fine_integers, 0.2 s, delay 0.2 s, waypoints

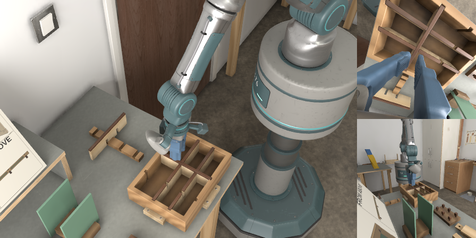R 500 250 106, 1 0 -100, 50 87 0, 15. Base. Camera 622 953 1151, -11 -62 -78, -98 18 0
49998,25015,10555,8062,30247,7,1488,0,0,0

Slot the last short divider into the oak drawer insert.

58109,17780,10577,-1195,31310,1,1700,66,-47,3
